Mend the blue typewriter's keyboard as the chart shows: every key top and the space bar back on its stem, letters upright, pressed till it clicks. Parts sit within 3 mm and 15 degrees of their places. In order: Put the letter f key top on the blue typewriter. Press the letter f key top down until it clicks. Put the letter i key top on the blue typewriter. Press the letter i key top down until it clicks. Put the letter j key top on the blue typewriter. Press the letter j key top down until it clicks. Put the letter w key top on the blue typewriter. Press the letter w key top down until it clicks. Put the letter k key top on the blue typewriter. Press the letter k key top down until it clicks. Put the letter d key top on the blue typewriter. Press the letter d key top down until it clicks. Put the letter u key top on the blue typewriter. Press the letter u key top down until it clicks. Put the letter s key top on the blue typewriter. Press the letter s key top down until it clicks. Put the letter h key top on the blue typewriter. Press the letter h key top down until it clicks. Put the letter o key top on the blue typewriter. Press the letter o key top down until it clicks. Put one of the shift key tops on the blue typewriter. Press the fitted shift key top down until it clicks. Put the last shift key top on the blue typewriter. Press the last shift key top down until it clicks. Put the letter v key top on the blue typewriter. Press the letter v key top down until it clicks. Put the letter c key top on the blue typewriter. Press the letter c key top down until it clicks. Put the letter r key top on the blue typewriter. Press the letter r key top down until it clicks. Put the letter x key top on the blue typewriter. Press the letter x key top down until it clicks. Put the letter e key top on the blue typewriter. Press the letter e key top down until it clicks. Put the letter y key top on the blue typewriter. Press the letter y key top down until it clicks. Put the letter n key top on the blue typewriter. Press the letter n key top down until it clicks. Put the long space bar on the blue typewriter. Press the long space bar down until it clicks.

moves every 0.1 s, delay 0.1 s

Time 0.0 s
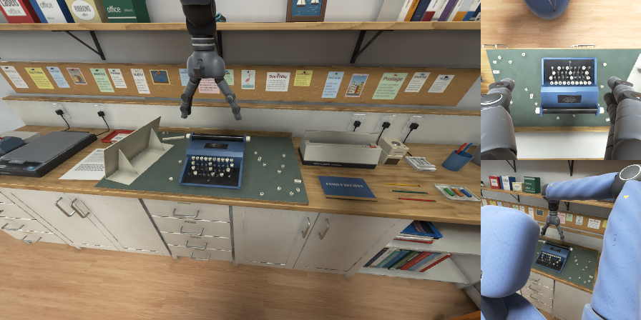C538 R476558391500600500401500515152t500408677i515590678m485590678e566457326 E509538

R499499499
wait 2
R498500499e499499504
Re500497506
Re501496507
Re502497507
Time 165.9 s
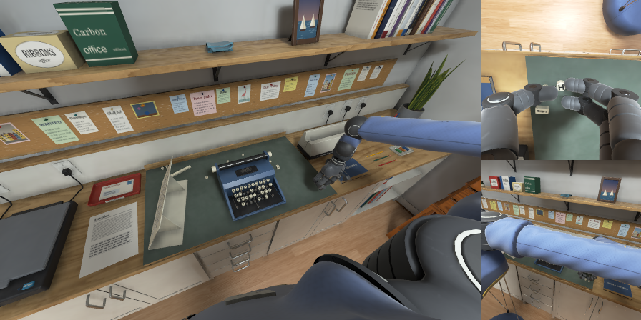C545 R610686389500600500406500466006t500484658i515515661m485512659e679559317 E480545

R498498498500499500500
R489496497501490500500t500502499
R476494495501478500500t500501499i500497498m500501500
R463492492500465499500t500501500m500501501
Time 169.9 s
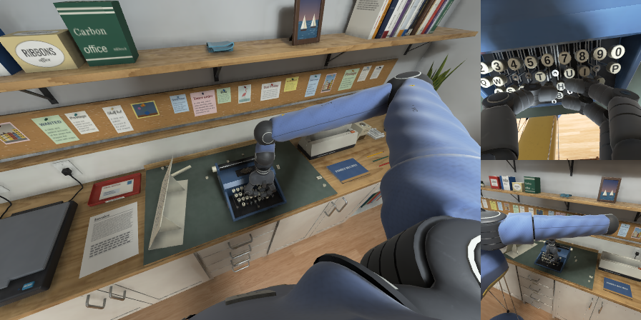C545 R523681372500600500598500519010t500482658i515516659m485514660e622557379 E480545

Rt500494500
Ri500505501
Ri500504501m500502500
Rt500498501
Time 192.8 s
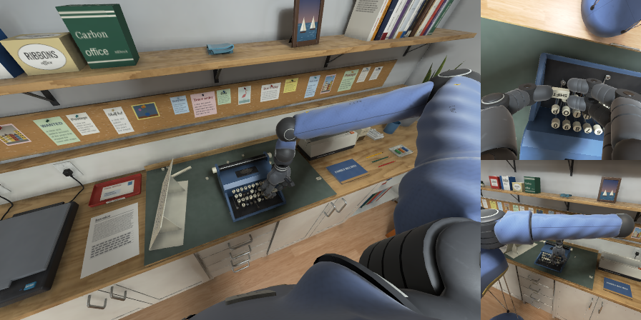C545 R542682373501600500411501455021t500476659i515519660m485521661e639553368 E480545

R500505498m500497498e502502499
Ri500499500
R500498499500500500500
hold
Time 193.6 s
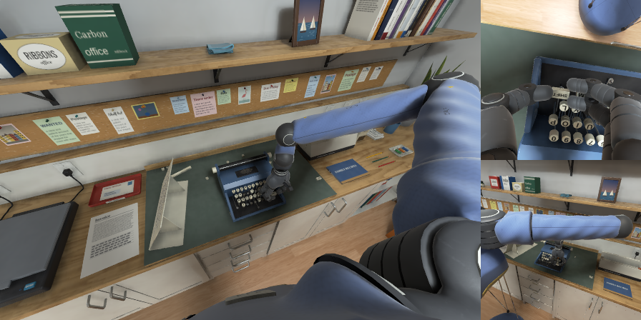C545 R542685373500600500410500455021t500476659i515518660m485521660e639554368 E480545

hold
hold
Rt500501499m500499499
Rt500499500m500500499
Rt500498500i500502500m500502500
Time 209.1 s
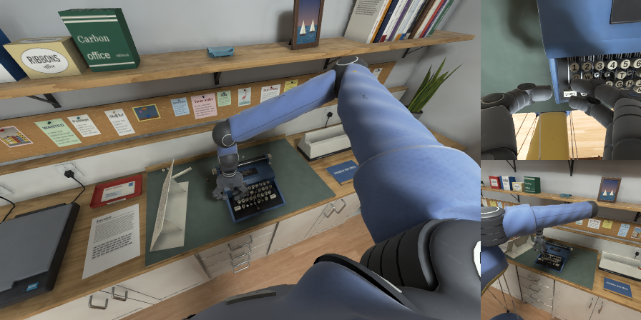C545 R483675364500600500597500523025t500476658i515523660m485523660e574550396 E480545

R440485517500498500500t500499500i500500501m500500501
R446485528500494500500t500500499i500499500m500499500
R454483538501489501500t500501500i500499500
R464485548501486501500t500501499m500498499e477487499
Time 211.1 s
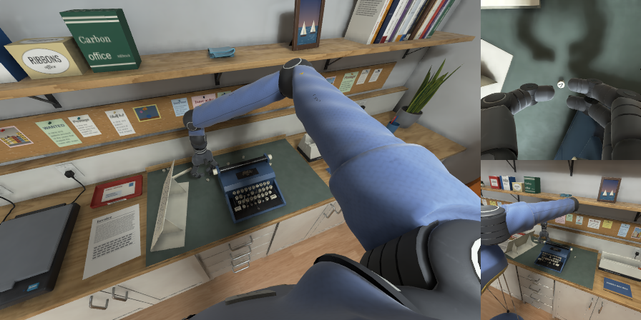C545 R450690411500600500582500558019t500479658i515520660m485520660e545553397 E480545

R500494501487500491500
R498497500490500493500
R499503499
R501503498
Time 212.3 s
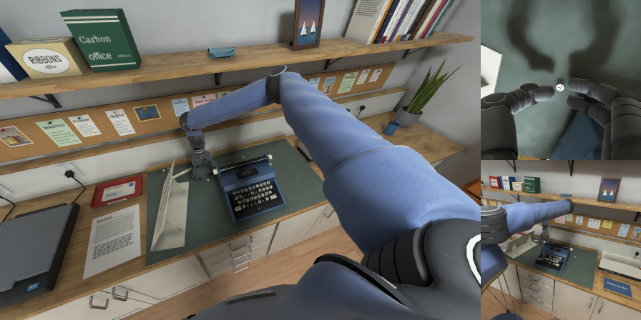C545 R451696411509599487582500557019t500479658i515520660m485520660e535558396 E480545

R499508498
hold
R500500499
hold
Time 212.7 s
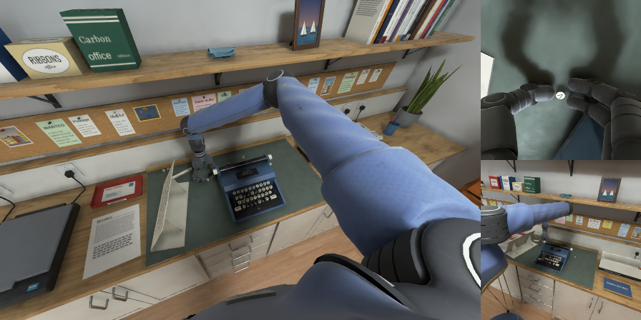C545 R451701411509599487581500558019t500479658i515520660m485520660e534561395 E480545

hold
Rt500504500i500496500m500496500
Ri500495500m500495500
Rt500504500i500495500
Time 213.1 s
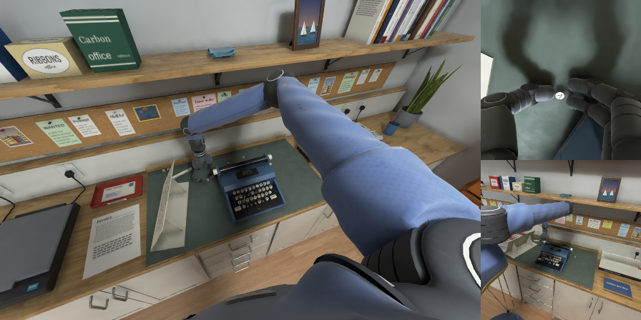C545 R451701411509599487581500558016t500481658i515518660m485519660e534561395 E480545

Rt500500501i500499500m500499500
Rt500501499i500499499m500499499
Rt500502500i500499500m500498500
Rt500500499m500499500
Rt500502499i500497499m500498499
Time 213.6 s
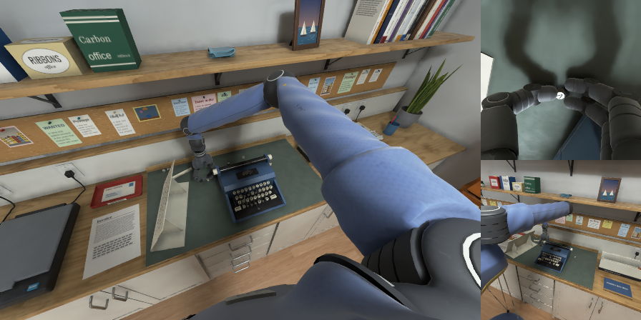C545 R451701411509599487581500558009t500484658i515514660m485515660e534561395 E480545

Rt500500501i500499500m500500501
R500495499t500502499i500499499m500499499
R500491499t500502499m500498499
R499485498t500503499i500499500
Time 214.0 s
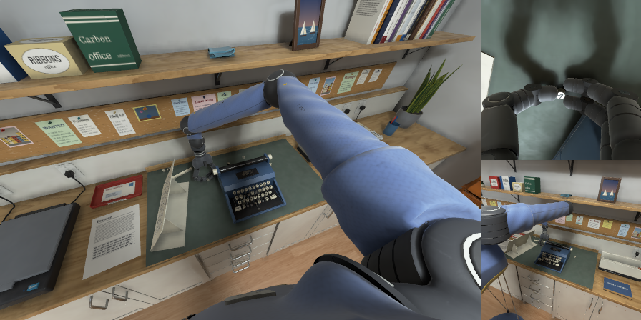C545 R451700411509599487581500558007t500484658i515513659m485515660e534561395 E480545

R499481498i500499500m500497499
R499481499
R499484499
R499490498i500499500
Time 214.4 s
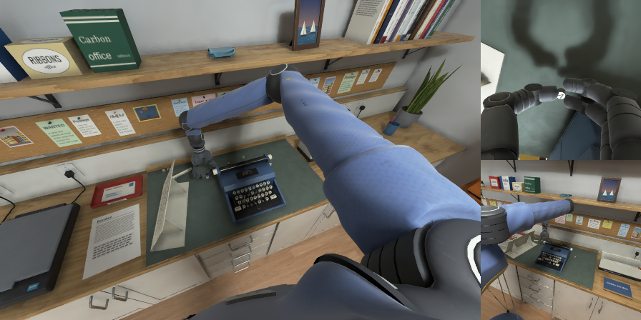C545 R451692411509599488581500558007t500485658i515512659m485516660e536556396 E480545

hold
R500499499
hold
hold
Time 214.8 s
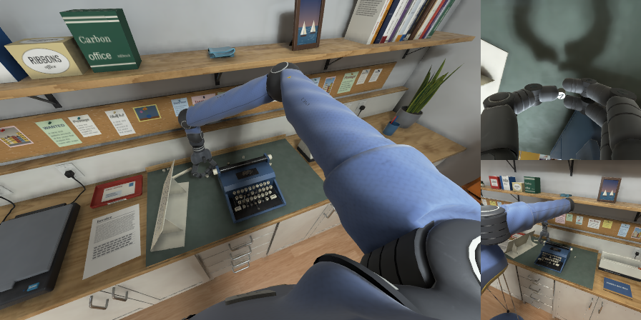C545 R451692411509599487581500558006t500485658i515511659m485516660e536555396 E480545

hold
R498503501500487500500
R496508505500474500500
R494511507500468500500
R496512507501470500500m500496499
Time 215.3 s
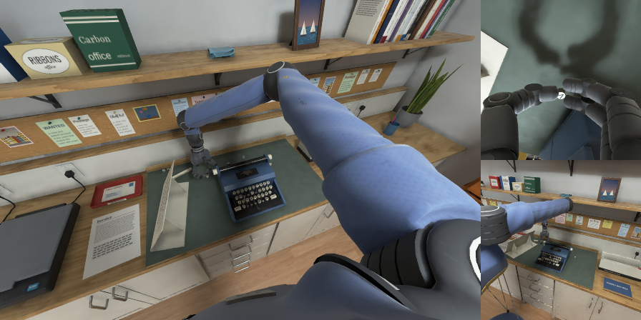C545 R450694413512599489565500576006t500485658i515511659m485516660e529554395 E480545

R498513504501478500500
R499513502501487500500
R499509500
Rm500497498
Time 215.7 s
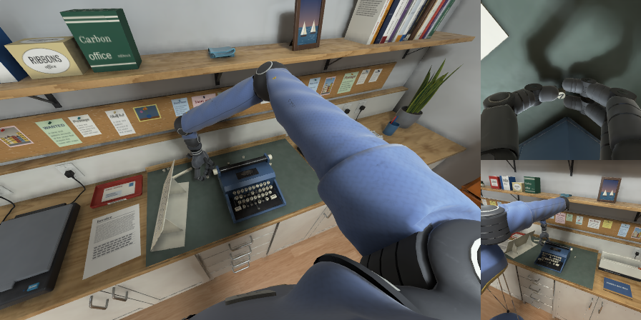C545 R449700415514599493542500591006t500485658i515511659m485515661e524555394 E480545

R500499499t500501499i500501500
Rt500501500
Rm500498499
Rt500501500i500499500m500499500
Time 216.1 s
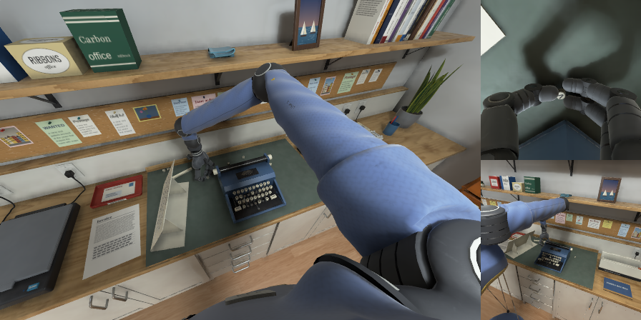C545 R449701415514599494542500591007t500485659i515512659m485515660e524555394 E480545

Rt500499500i500501500m500501501
Rt500498499i500502500m500503500
Rt500496500i500504500m500504500
Rt500495500i500507501m500505500
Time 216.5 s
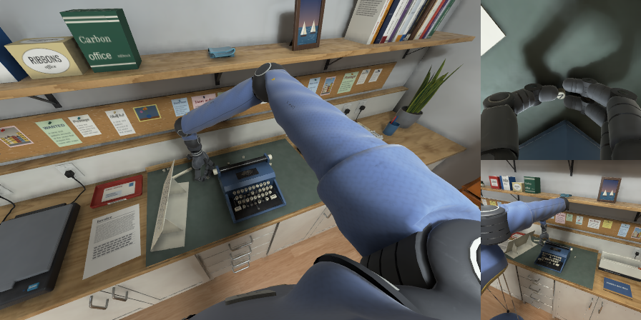C545 R449701415514599494542500591009t500484658i515513659m485516661e524555394 E480545

Rm500503500
Rt500497500
Ri500502500m500500499
hold
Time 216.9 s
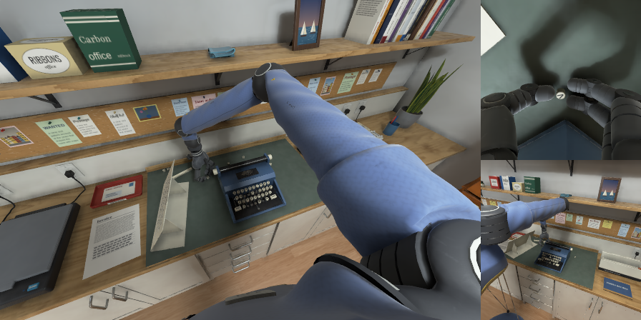C545 R449701415514599494542500591018t500479658i515519660m485520661e524555394 E480545

R500499499500502500500
R501499500502512502500
R502498501503524505500
R503498501504530506500
R503498501505531505500
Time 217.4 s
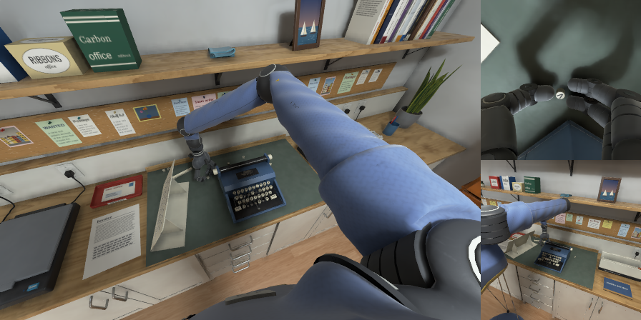C545 R450701415510599494557499582019t500479659i515520660m485520660e530557395 E480545

R501498500506530505500
R500498499505528504500
R500498499503518503500
R500499499502507501500
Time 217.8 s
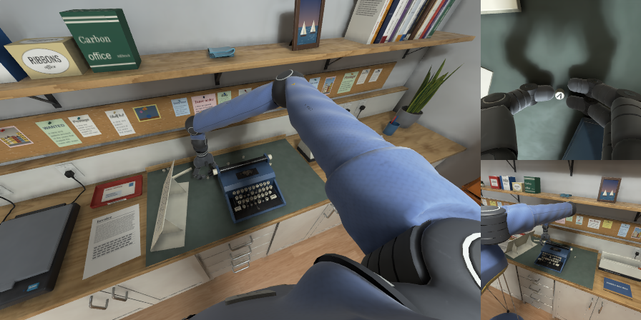C545 R450700416501600499588500547019t500479659i515520660m485520660e543562396 E480545

hold
hold
Rt500505500i500496500m500496500
R500498498500500500500t500506500i500495500m500495500
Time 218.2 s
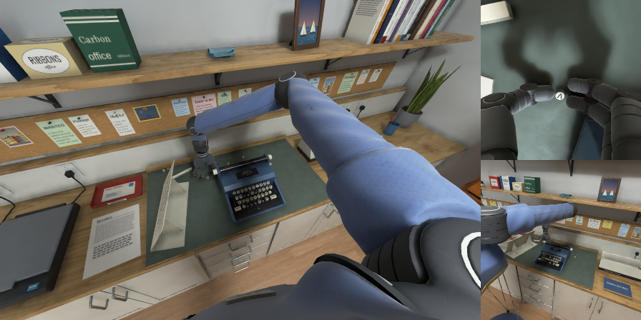C545 R450700416500600500589500545019t500479659i515520660m485520660e543563396 E480545

hold
Rt500499500i500499500m500499500
Rt500501499i500499499m500499499
Rt500499500i500499500m500499500
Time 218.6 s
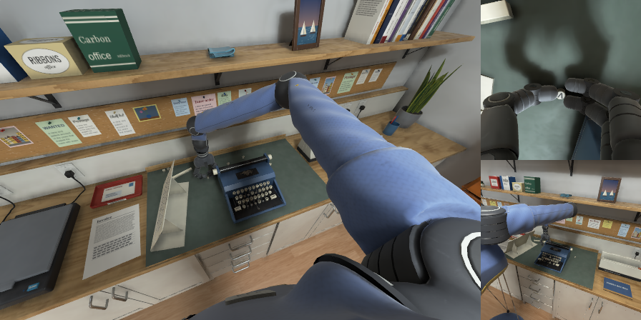C545 R450700416500600500589500545010t500483658i515515660m485515660e544562396 E480545

Rt500502499i500498499m500498499
Rt500502499m500498499
Rt500502501i500499501m500499501
Rt500501500i500500501m500499500
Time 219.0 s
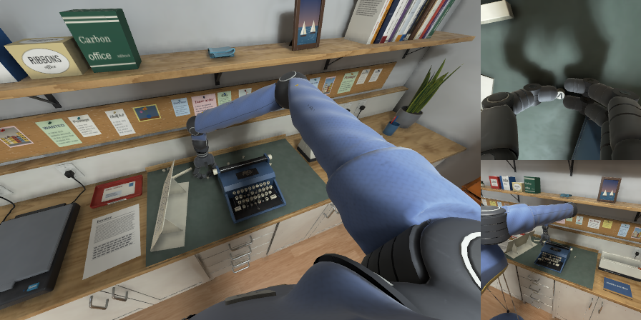C545 R450700416500600500589500545008t500484658i515514659m485515660e544562396 E480545

Rt500502499i500499500m500498499
hold
Rt500503499i500498499m500496499
Rt500503499
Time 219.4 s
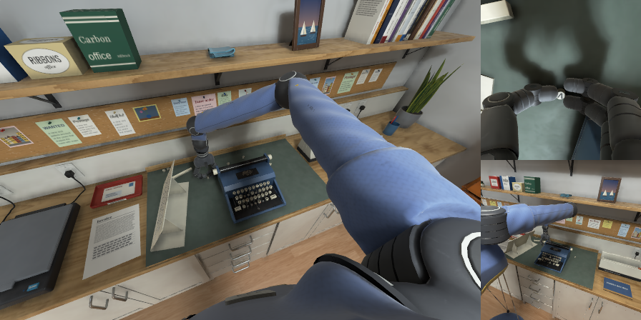C545 R450700416500600500589500545007t500484658i515513659m485515660e544562396 E480545

R499495498
R499491498m500496498
R500485499i500499500
R500482499
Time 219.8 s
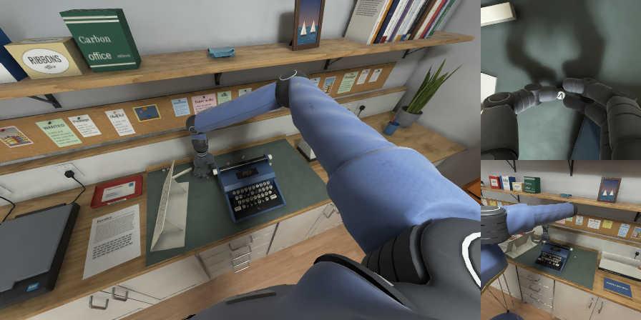C545 R450697416500600500589500545007t500485659i515512659m485515661e544561396 E480545

R500481499t500502499
R500484499m500497498e499490501
R499490499t500501499i500501500
hold
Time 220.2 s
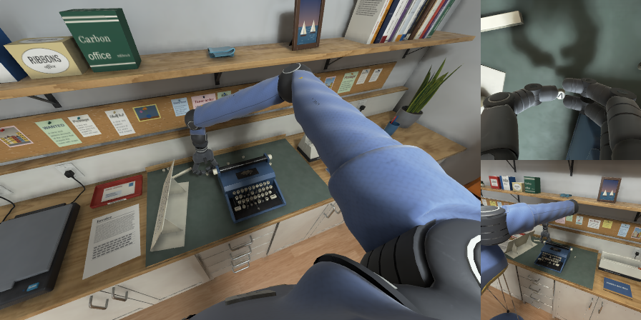C545 R450691416500600500589500545006t500484659i515512659m485515660e545555397 E480545

Ri500501501m500498499
R500499499m500497499
Rt500502499
Ri500499500
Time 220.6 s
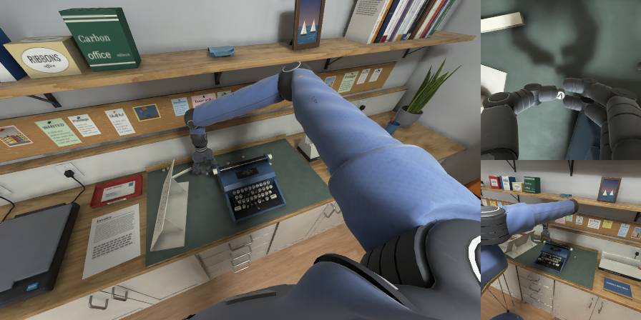C545 R450691416500600500589500545007t500484659i515513660m485515660e545555397 E480545

R500503498
R500511499i500500499
R500517499
R500516499i500501500
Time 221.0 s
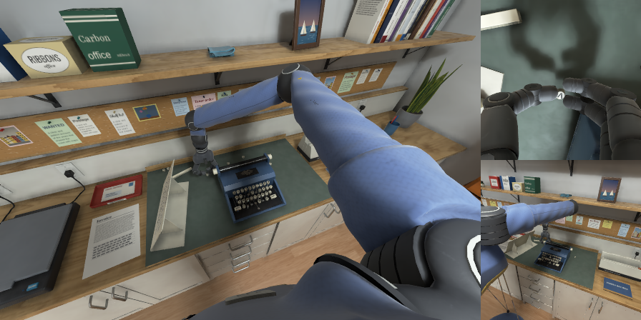C545 R450695416500600500589500545007t500484659i515512659m485515661e544558397 E480545

R500512499
R499508498
R499503498
R499500498i500499500
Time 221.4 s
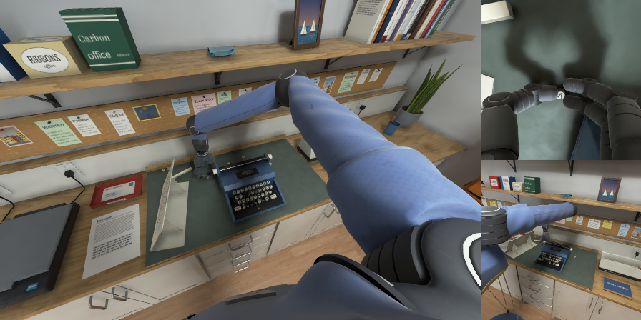C545 R451699416500600500589500545007t500484659i515513660m485515661e543561396 E480545

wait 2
Rt500501500m500498499
Rt500499500i500501500m500499500
Rt500498500i500502500m500502500
Rt500497500i500504500m500503500
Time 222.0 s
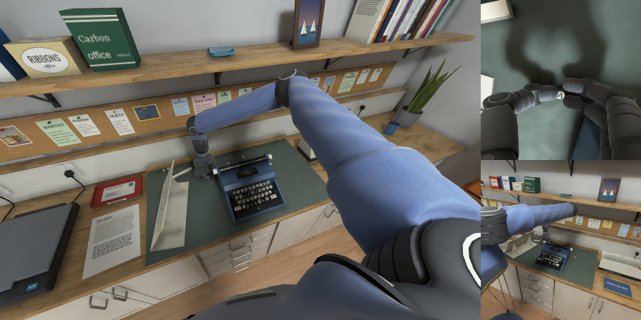C545 R450700416500600500589500545007t500484659i515512659m485514660e544561396 E480545

Rt500495500i500507500m500506500
hold
hold
hold
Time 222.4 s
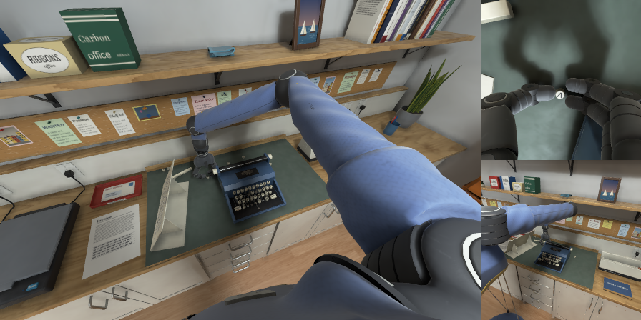C545 R450699416500600500589500545017t500479659i515518659m485519661e544561396 E480545

hold
hold
Ri500501501
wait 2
R500499499t500506500i500495500m500494500
R500500499
Ri500495500
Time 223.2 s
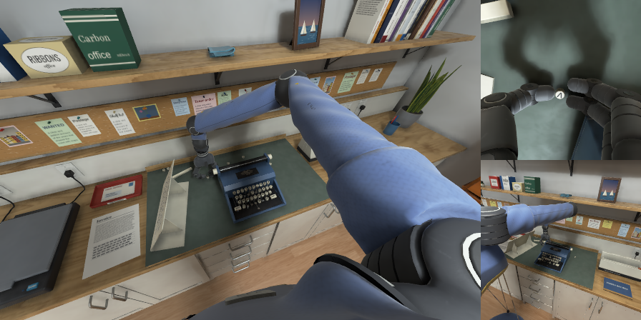C545 R451700416500600500589500545012t500482659i515517660m485517661e544561396 E480545

Rt500500499i500499499m500499499
Rt500501499i500498499m500498499
Rt500502498m500497498
Ri500498499
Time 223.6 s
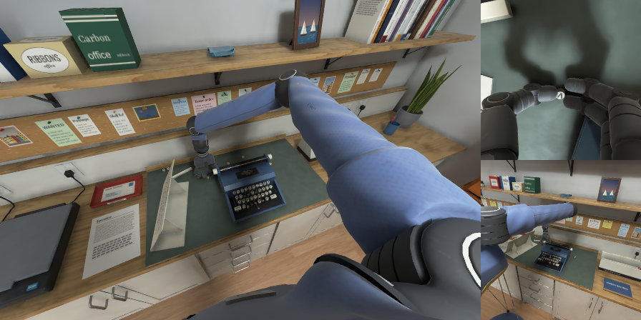C545 R451700416500600500589500545008t500484658i515514659m485515660e544561396 E480545

hold
Ri500498500
Ri500499500
hold
Rm500497499
hold
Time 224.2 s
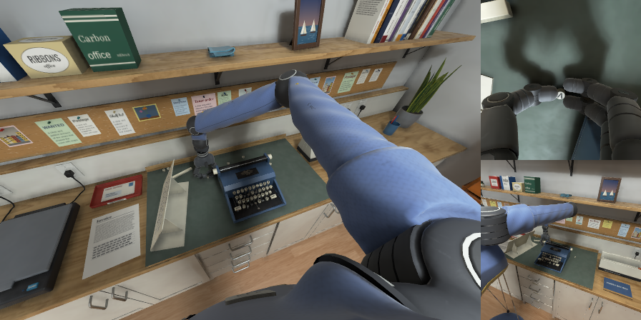C545 R451700416500600500589500545007t500484658i515513659m485515660e544561396 E480545

hold
R499495498
R499491498
R499485499
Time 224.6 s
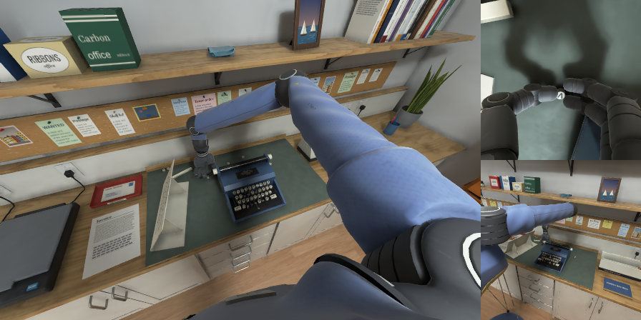C545 R450698416500600500589500545007t500484658i515513659m485515660e544560396 E480545

R500481499
R500481499
R500484499
R500490499
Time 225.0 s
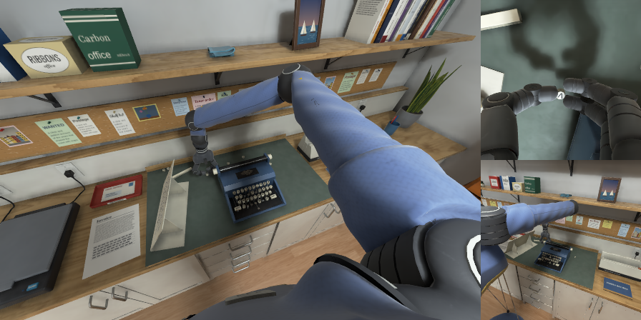C545 R450692416500600500589500545007t500484658i515513659m485515660e545557397 E480545

hold
hold
hold
R499508499
R499516498
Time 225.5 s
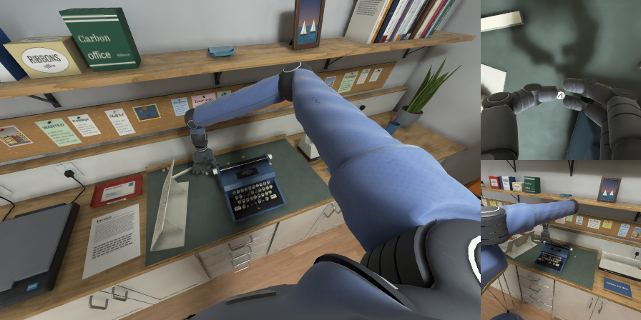C545 R451691416500600500589500545007t500484658i515513659m485515660e545556397 E480545

R500518498
R500514499
R500510499
R499506498
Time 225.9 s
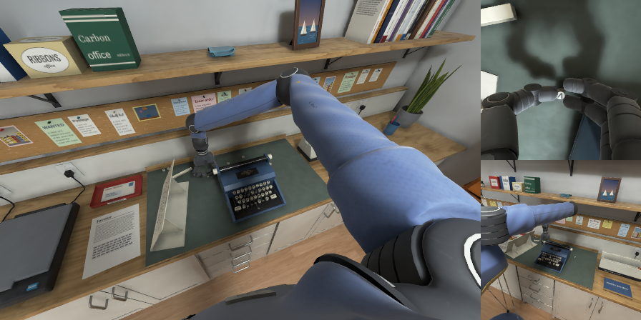C545 R451698416500600500589500545007t500484658i515513659m485515660e544561396 E480545

hold
hold
hold
Rt500501500m500498499
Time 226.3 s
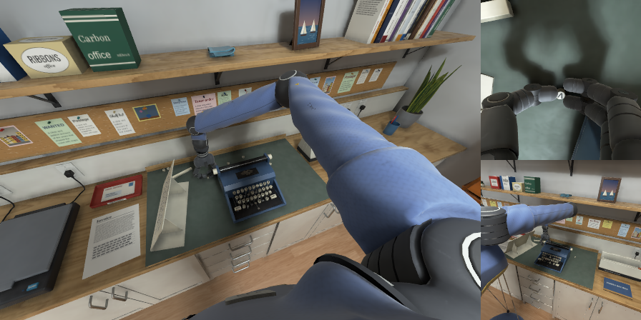C545 R450700416500600500589500545007t500484658i515513659m485515660e544562396 E480545

Rt500501500m500499500
Rt500498500i500502500m500502500
Rt500497500i500503500m500503500
Rt500495500i500505500m500505500
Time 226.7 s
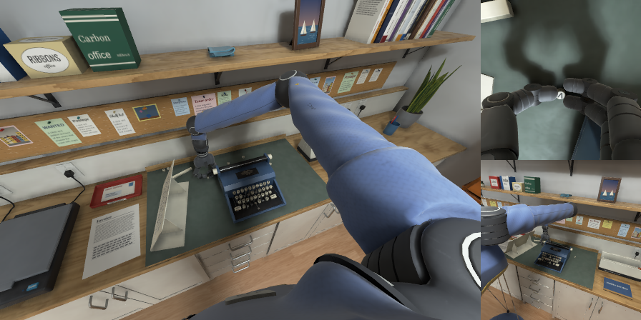C545 R450700416500600500589500545010t500483658i515514659m485516660e544561396 E480545

Ri500506500
Ri500505501
hold
hold
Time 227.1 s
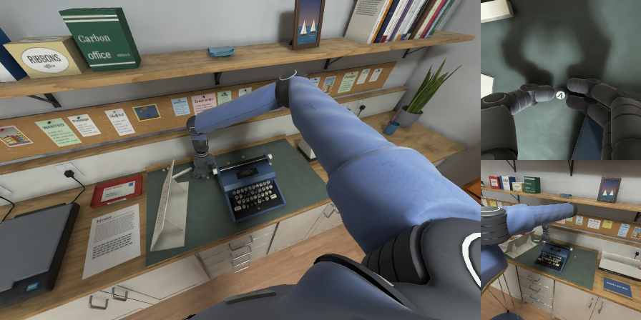C545 R450700416500600500589500545018t500479658i515520660m485520660e544561396 E480545

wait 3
R500499499t500506500i500495500m500495499
hold
Ri500495500m500495500
R500499499t500499500i500499500m500499500
Rt500501499i500499499m500499499
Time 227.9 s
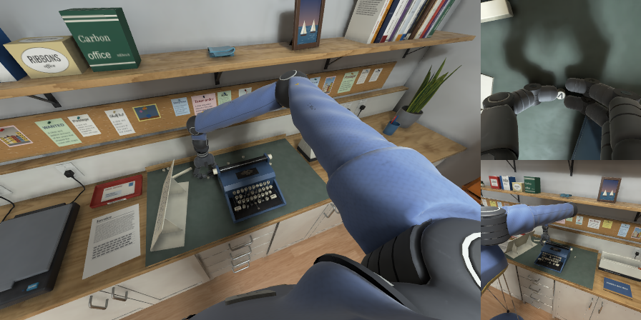C545 R451700416500600500589500545008t500484658i515515660m485516660e544562396 E480545

Rt500502499i500499499m500498499
Rm500498499
hold
Ri500499500
Rm500497499
Ri500499500
Rt500502499
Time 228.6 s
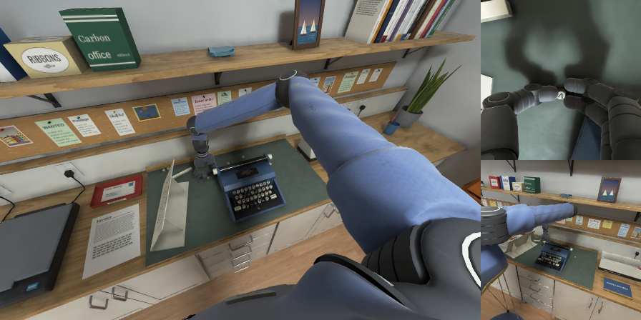C545 R451700416500600500589500545007t500485658i515513659m485515660e544562396 E480545

Ri500499500
hold
R500495498
R500491498
R499485499
R499481499
R500481499
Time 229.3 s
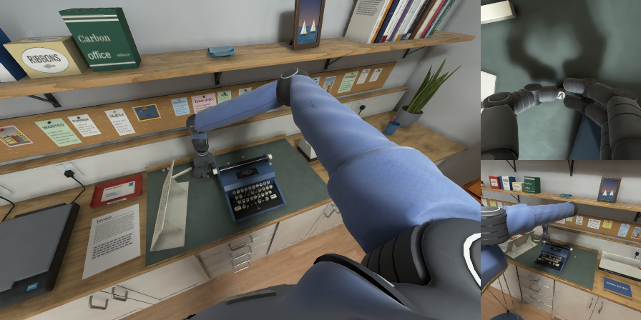C545 R451696416500600500589500545007t500485658i515513659m485515660e545558397 E480545

R500485499
R500491499
hold
R500498499
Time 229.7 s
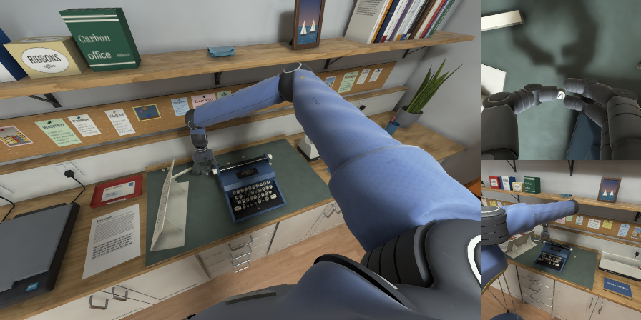C545 R451691416500600500589500545007t500485658i515513659m485515660e546556397 E480545

hold
hold
hold
R496486493
